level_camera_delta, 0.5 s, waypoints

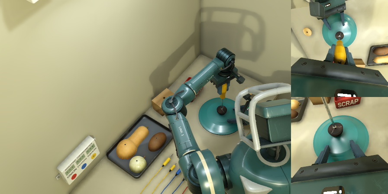R 241 1514 1042, -66 66 37, 49 1 87, 64. L 191 1352 1070, -1 100 0, -86 0 -51, 27. Base. Camera 1552, -9 78 61, 99 11 0

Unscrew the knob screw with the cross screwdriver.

R500506500499500499501 L499504499500376500473
